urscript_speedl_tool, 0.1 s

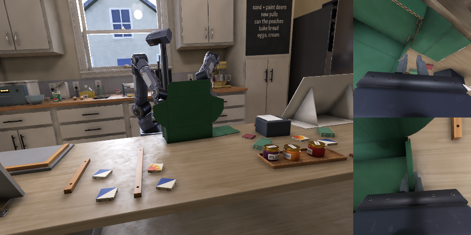R -75 295 911, 11 86 -50, -98 0 -22, 9. L 167 218 976, 9 87 -48, 82 21 54, 22. Base. Camera 1142, -1 22 97, 100 6 0

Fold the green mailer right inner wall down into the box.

speedl(in_tool([0.000, 0.000, 0.000, 0.00, 0.00, 0.00]), a=5) # right
rq_move(240) # right
speedl(in_tool([-0.079, 0.065, -0.034, -0.01, 0.22, -1.82]), a=5) # left
rq_move(210) # left
set_base([0.000, 0.000, 0.00])
